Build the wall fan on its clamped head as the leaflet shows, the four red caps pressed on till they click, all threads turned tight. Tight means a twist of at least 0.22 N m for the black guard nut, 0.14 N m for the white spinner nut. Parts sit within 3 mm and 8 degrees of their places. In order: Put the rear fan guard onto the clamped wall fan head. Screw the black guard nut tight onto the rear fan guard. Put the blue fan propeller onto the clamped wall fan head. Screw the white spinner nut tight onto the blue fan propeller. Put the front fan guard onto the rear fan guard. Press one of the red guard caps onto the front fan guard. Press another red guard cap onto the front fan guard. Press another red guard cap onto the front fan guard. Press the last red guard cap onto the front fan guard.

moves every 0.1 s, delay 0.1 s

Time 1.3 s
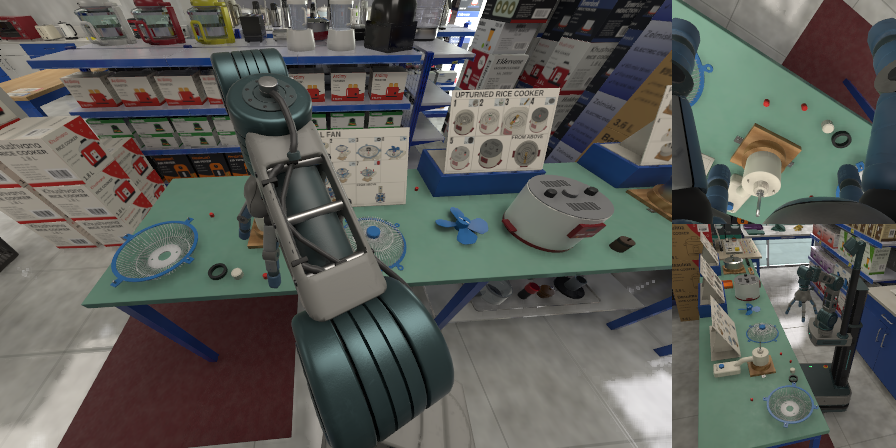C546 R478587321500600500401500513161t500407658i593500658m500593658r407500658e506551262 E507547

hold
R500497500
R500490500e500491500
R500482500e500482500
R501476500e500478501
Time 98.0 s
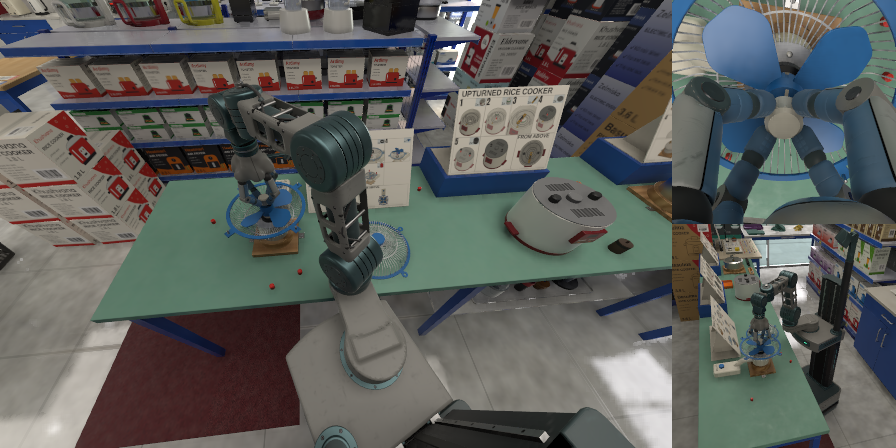C551 R445621374500600500445500417027t500478656i522500657m500523657r477500657e499551325 E472551

R500499500500553500500
R500499500500556500500
R500500500500556500500
R500500500500555500500
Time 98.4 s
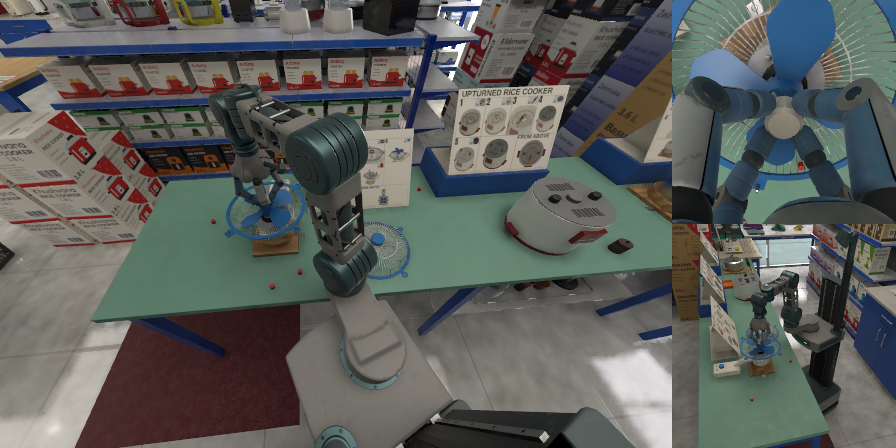C551 R445621374500600500401500485027t500477656i522500657m500523657r477500656e496551322 E472551

R500499501500555500500
R500499501500556500500
R500500500500556500500
R500500501500556500500
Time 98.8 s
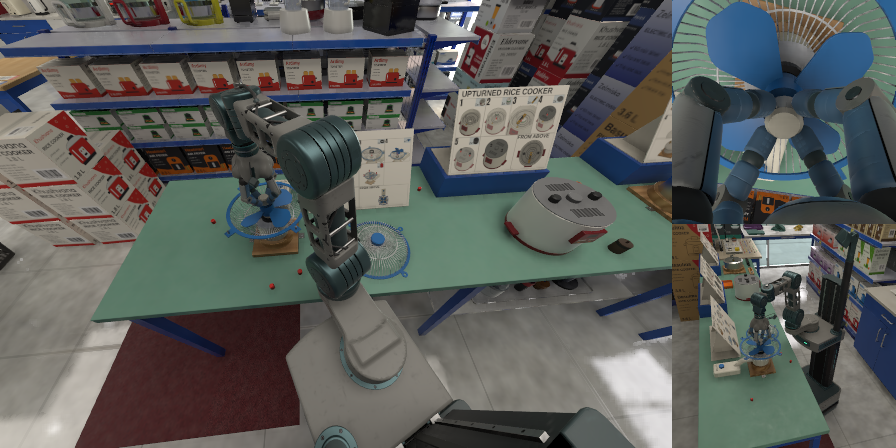C551 R445621374500600500416500554027t500477656i522500657m500523657r477500656e494550321 E472551

R500499501500556499500
R500500500500556499500
R501500500500555500500
R501499500500555500500
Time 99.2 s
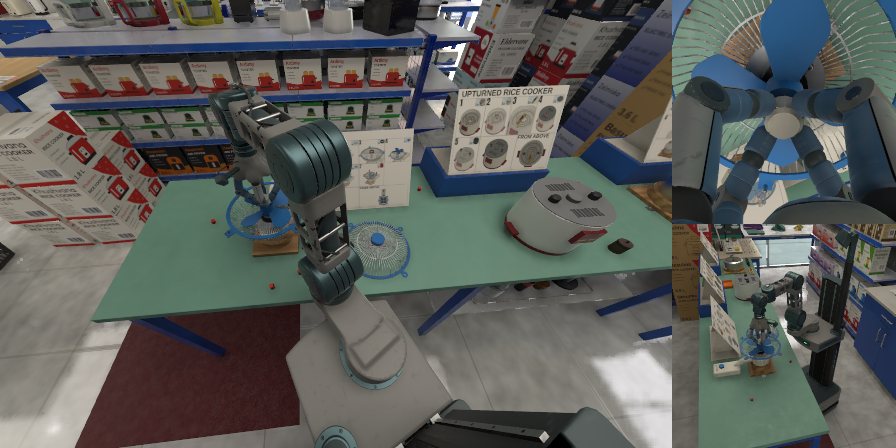C551 R445621374500600500483500599027t500477656i522500657m500523657r477500656e491550318 E472551

R501500500500556500500
R501500500500556500500
R501499500500556500500
R501500500500555500500
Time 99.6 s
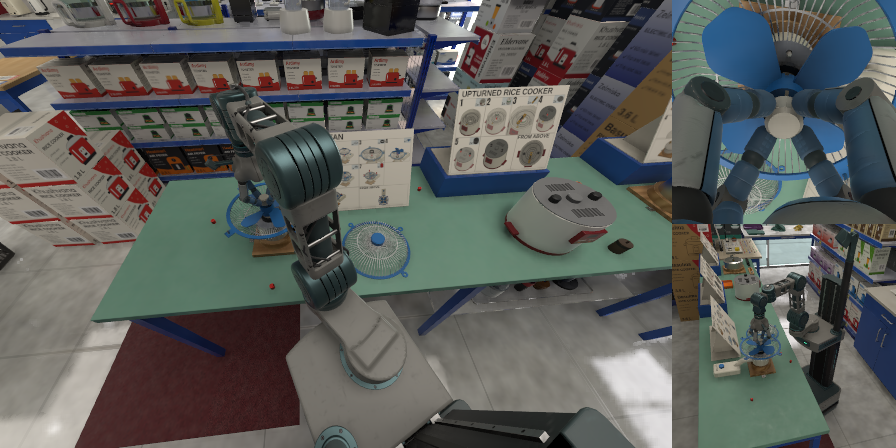C551 R445621374500600500561500580027t500477656i522500657m500523657r477500656e487550315 E472551

R501500500500555499500
R501500500500556499500
R501500500500556500500
R501500500501556500500
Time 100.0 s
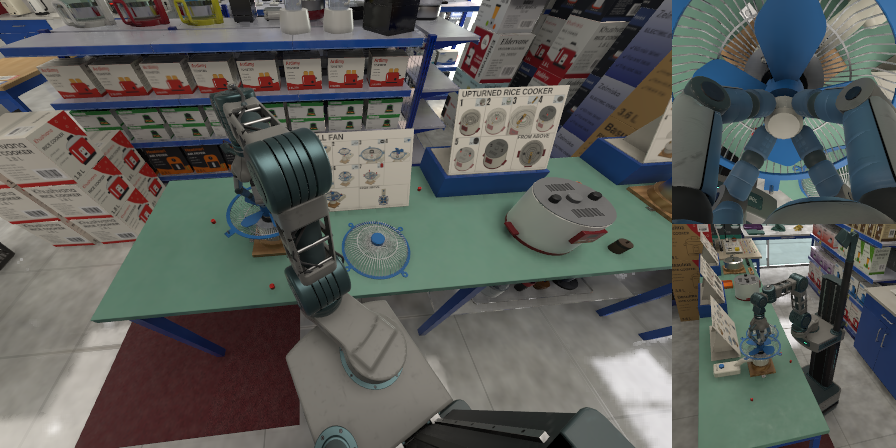C551 R445621374500600500600500510027t500477656i522500657m500523657r477500656e484551313 E472551

R500500500500550500500
R500500500500540500500
R501500500500526500500
R500499500500512500500
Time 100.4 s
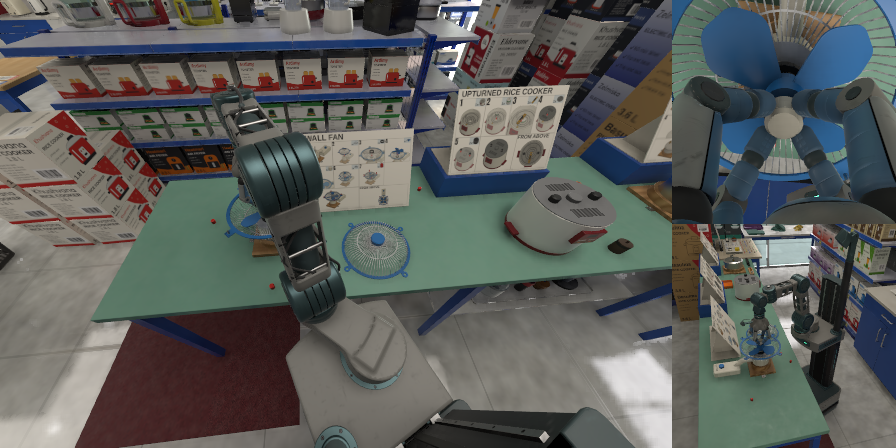C551 R445621374500600500578500438027t500477656i522500657m500523657r477500656e481551311 E472551

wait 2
Rt500505498i489500495m500489495r511500495
R501498500t500502499i496500498m500496498r504500498
Rt500499500i501500500m500501500r499500500
R500497500500498500500t500497500i503500500m500503500r497500500
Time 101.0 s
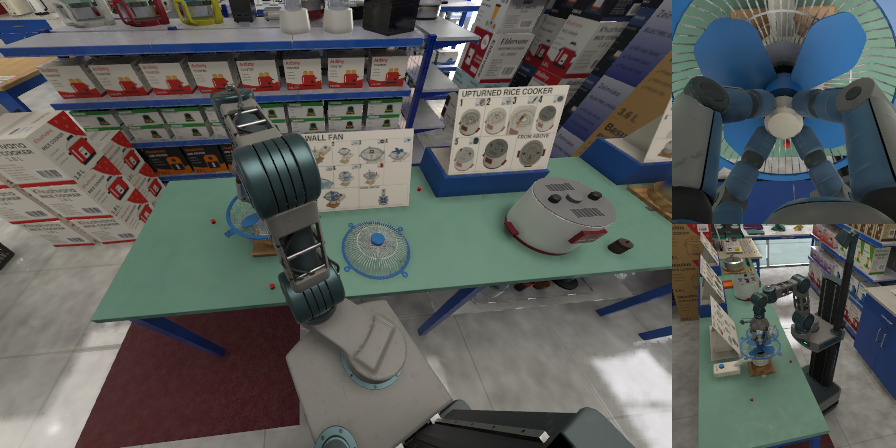C551 R445621374500600500575500433028t500477656i523500657m500524657r476500657e481551311 E472551

R500498500500488500500t500495500i505500500m500505500r495500500
R500499500500475500500t500494500i507500500m500506500r494500500
R500501500500460500500t500496501
R500501500500450500500t500497501
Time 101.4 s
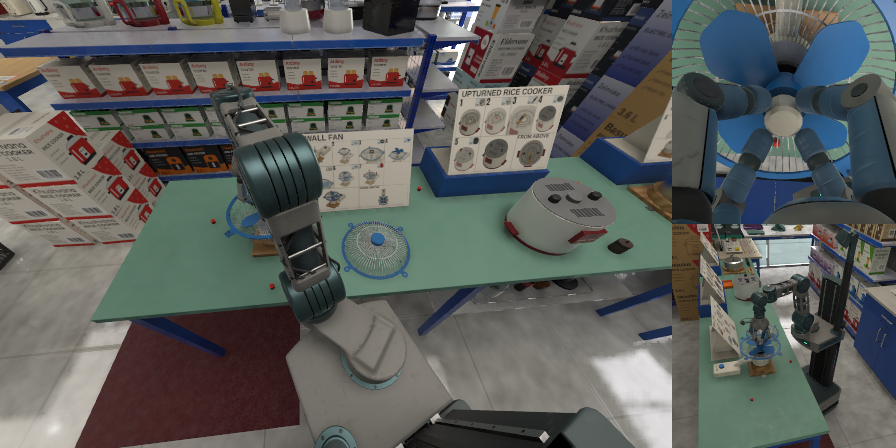C551 R445620374500600500585500448038t500472656i528500657m500528657r471500657e482551311 E472551

R501501500500446500500
R501500500500445500500
R500500500500445500500
R500500500500445500500
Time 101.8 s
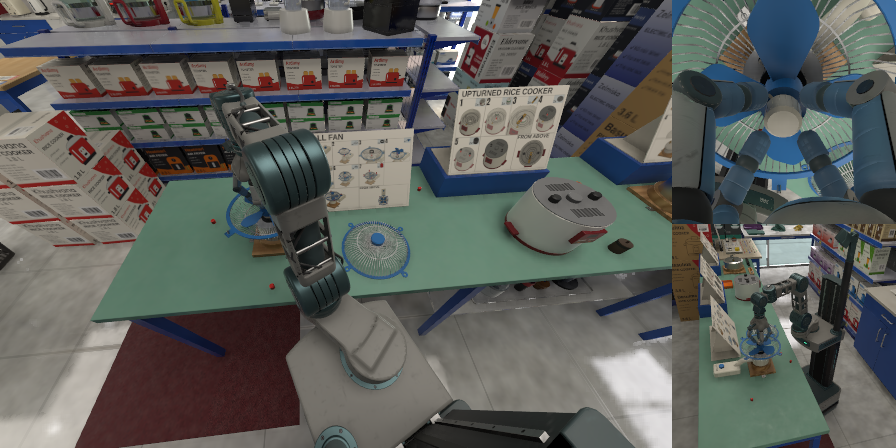C551 R445621374500600500597500522043t500469657i531500657m500531657r469500657e484551313 E472551

R500500500500445500500
R500500500499445500500
R500500500499445500500
R500500500500445500500
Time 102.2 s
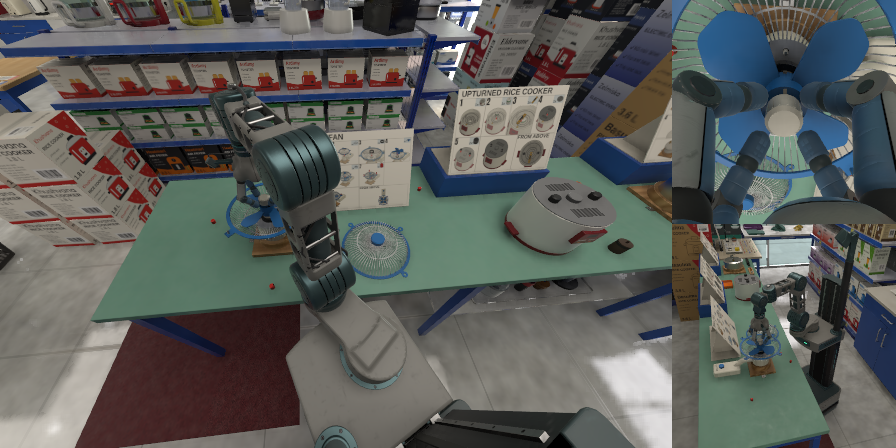C551 R445621374500600500551500586043t500469657i531500657m500531657r469500657e487550315 E472551

R500500500500445500500
R500500500500445500500
R500500501499445500500
R501500500499445500500
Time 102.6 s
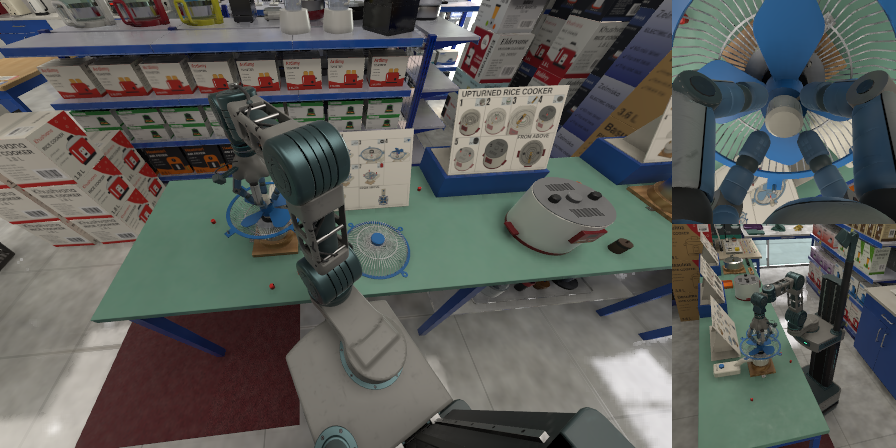C551 R445621374500600500462500592043t500469657i531500657m500531657r469500657e491550318 E472551

R500500500500445500500
R500500500500445500500
R500499500500445500500
R500500500499445500500
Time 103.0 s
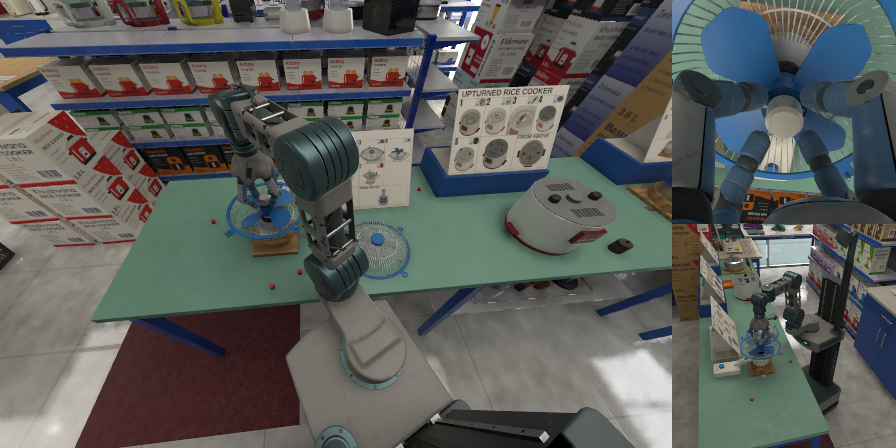C551 R445621374500600500411500545043t500469657i531500657m500531657r469500657e494550321 E472551

R500500500499445500500
R500500500500445500500
R500500500500445501500
R500500500500447500500
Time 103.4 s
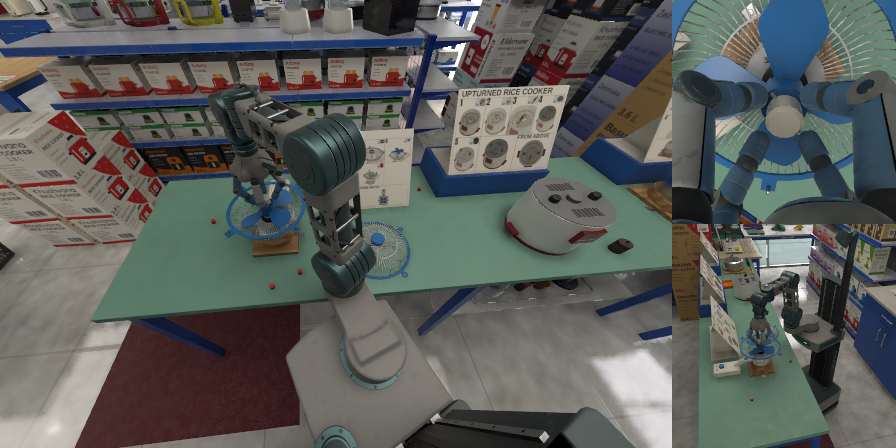C551 R445621374500600500410500456043t500469657i531500657m500531657r469500657e497551324 E472551

R501500500500455500500
R500500500500466500500
R500500500500481500500
hold
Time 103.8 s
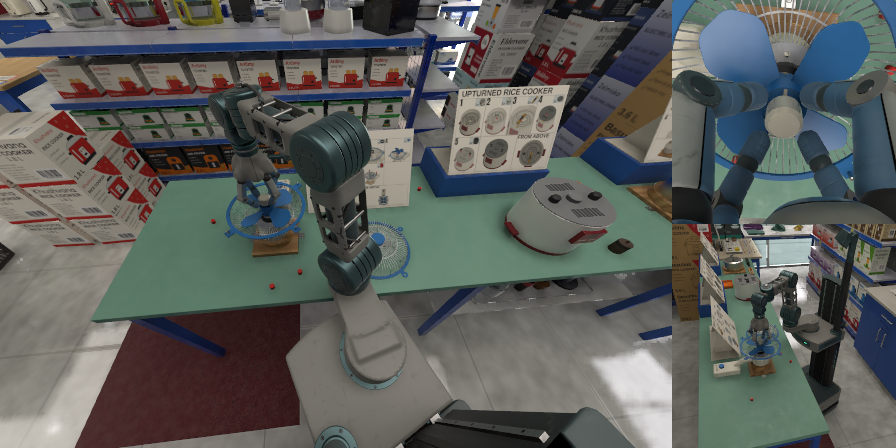C551 R445621374500600500448500415043t500469657i531500657m500531657r469500657e499551325 E472551

hold
hold
Rt500511500i489500500m500489500r510500500
hold
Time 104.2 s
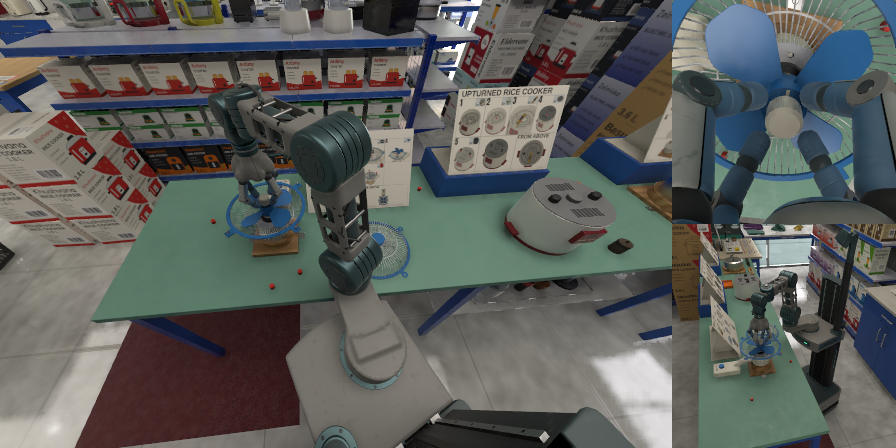C551 R445621374500600500452500412039t500471657i529500657m500529657r471500657e499551325 E472551

Rt500511500i488500500m500489500r511500500
Rt500501500i499500500m500499500r499500500
R500501500t500504497i494500496m500493496r505500497
Rt500508495i488500493m500486493r512500494
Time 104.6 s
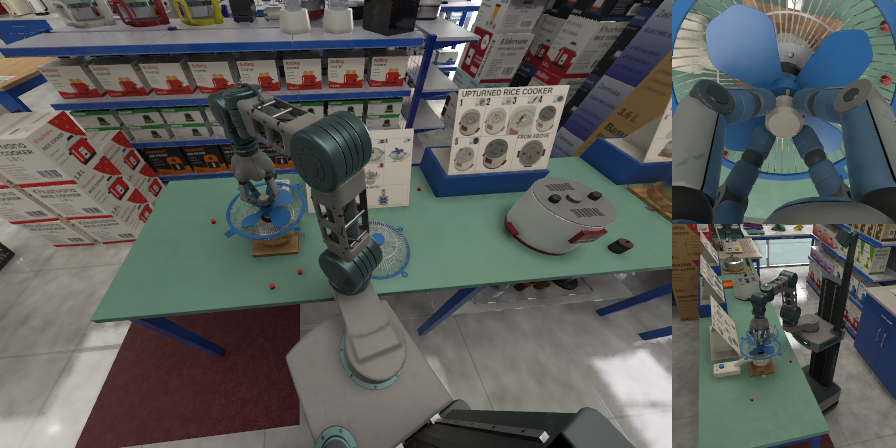C551 R445621374500600500452500412029t500477658i524500658m500525659r475500658e499551325 E472551

Rt500511494i483500491m500482491r517500492
Ri484500493r515500493
R500500500500507500500i485500493
R500500500500519500500t500510496
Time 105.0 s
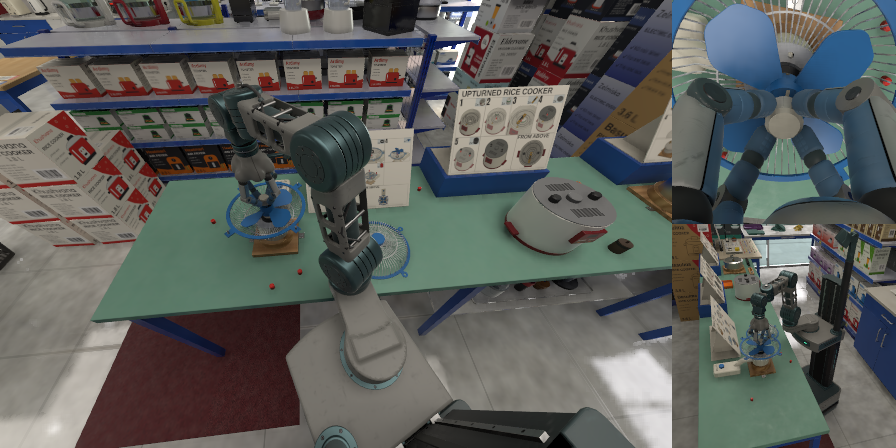C551 R445621374500600500451500413026t500478657i522500657m500523657r477500657e499551325 E472551

R500500500500533500500
R500500500500546500500
R500500500500553500500
R500500500500555500500
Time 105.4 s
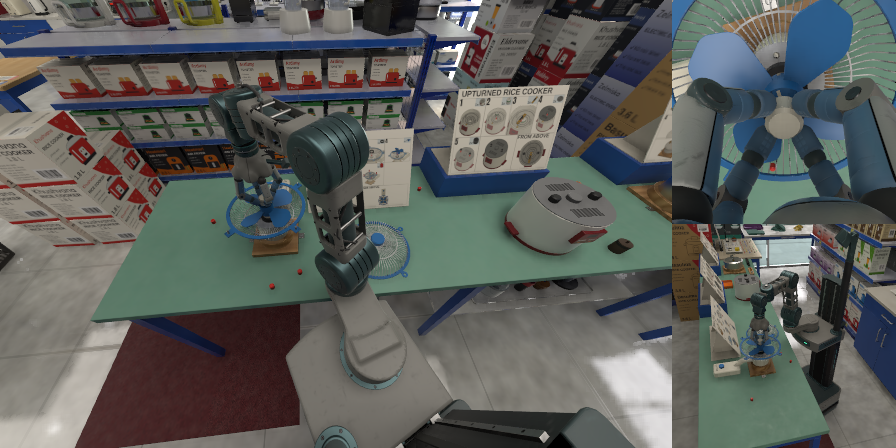C551 R445621374500600500413500450026t500478657i522500657m500523657r477500657e498551324 E472551

R500500500500555500500
R500500500500556500500
R500500501500556500500
R500500501500556499500
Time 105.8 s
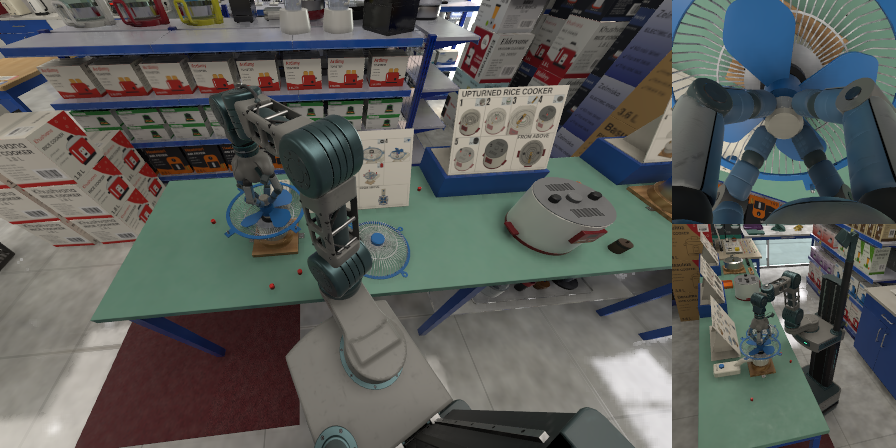C551 R445621374500600500405500530026t500478657i522500657m500523657r477500657e495550321 E472551

R500500501500556499500
R500500501500556500500
R500500501500555500500
R500500501500555500500
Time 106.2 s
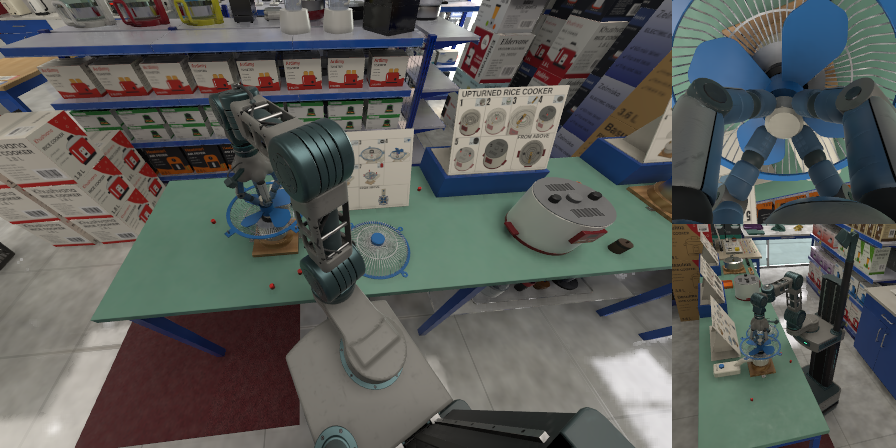C551 R445621374500600500457500590026t500478657i522500657m500523657r477500657e492550319 E472551

R501500501501556500500
R501500500501556500500
R501500500500556500500
R501500501500556500500
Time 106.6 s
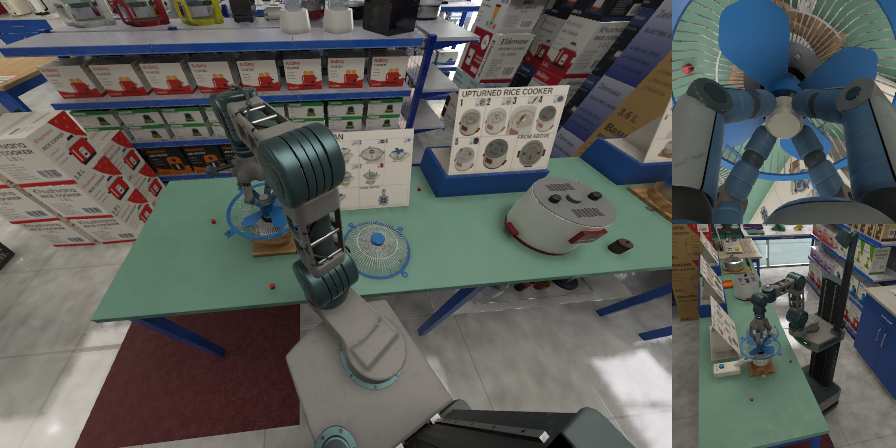C551 R445621374500600500537500593026t500478657i522500657m500523657r477500657e489550316 E472551

R501500500500555500500
R501500500500555500500
R501500500500556500500
R501500500500556499500
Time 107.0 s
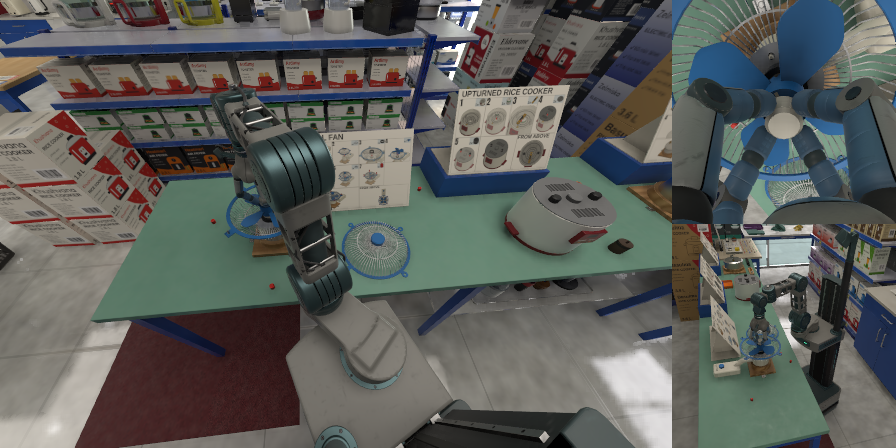C551 R445621374500600500593501536026t500478657i522500657m500523657r477500657e485550314 E472551

R501500500500556499500
R501500500500556500500
R501500500500550500500
R501500500500540500500
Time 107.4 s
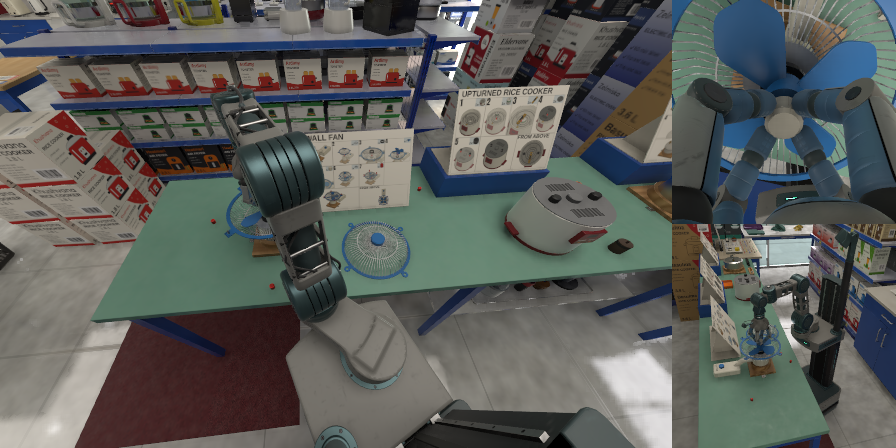C551 R445621374500600500586500449026t500478657i522500657m500523657r477500657e481551312 E472551

R501500500500526500500
R501500500500512499500
hold
hold
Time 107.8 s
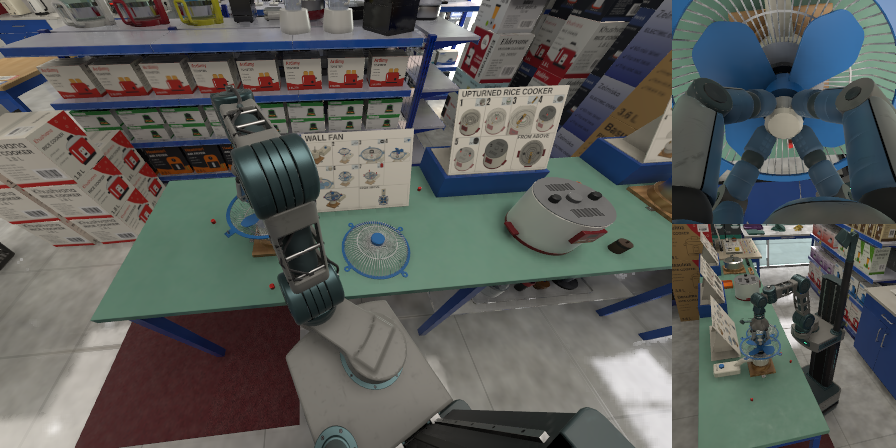C551 R445621374500600500571500430026t500478657i522500657m500523657r477500657e481551311 E472551

hold
R500499500t500505498i493500497m500491496r508500497
Rt500501500i499500500m500501500r501500500
R501498500t500498500i502500500m500502500r498500500
R501498499500497500500t500496500i504500500m500504500r496500500
R500498500500487500500t500493500i507500500m500507500r493500500
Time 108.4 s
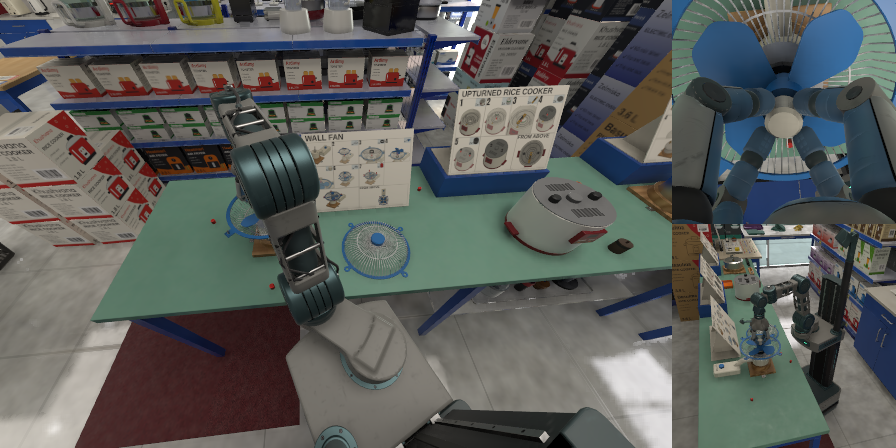C551 R446621374500600500572500430031t500476657i524500657m500525657r475500657e480551311 E472551

R500500500500474501500t500492500m500506500r493500500
R500501500500460501500t500495500r496500500
R500501500500450500500t500499500i502500500r499500500
R500501500500445500500
